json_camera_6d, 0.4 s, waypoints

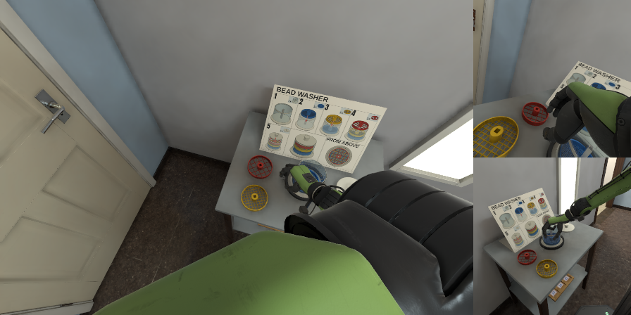R 181 85 811, -30 26 92, -21 -96 20, 29, tips 15 25 124, 24 69 125, 7 69 125, -10 40 66. Base. Camera 886, 0 -48 -88
{"arm": {"position": [0.181, 0.085, 0.811], "rotation": [-0.931, 0.133, -0.341, -0.210, -0.957, 0.200], "gripper": 0.029, "thumb": [0.015, 0.025, 0.124], "index": [0.024, 0.069, 0.125], "middle": [0.007, 0.069, 0.125], "ring": [-0.010, 0.040, 0.066]}, "base": [0.000, 0.000, 0.000]}

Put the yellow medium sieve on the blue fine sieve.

{"arm": {"position": [0.180, 0.085, 0.811], "rotation": [-0.931, 0.133, -0.340, -0.210, -0.957, 0.201], "gripper": 0.029, "thumb": [0.014, 0.025, 0.124], "index": [0.024, 0.069, 0.125], "middle": [0.007, 0.069, 0.125], "ring": [-0.010, 0.040, 0.065]}, "base": [0.000, 0.000, 0.096]}
